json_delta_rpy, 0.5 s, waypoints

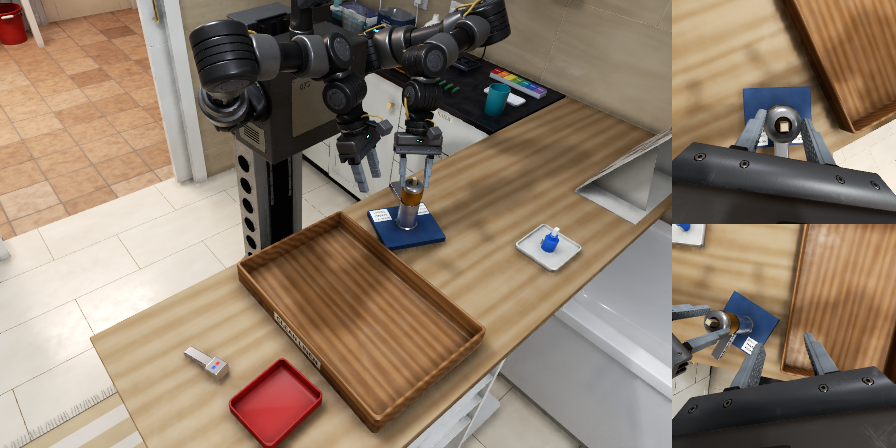R 449 -147 1075, 35 11 -93, 29 -96 0, 54. L 476 -1 1011, 29 -27 -92, -68 -73 0, 49. Base. Camera 999 -842 1728, -51 54 -67, 70 71 5

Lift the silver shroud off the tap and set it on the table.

{"right": {"position": {"x": -0.1, "y": 0.0, "z": 0.1}}, "left": {"position": {"x": -0.2, "y": 0.6, "z": 18.0}, "rotation": {"roll": -0.2, "pitch": 0.1, "yaw": 0.1}, "grip": 0.36}, "base": {"forward": 0.5, "left": 0.0, "turn_left": 0.0}}
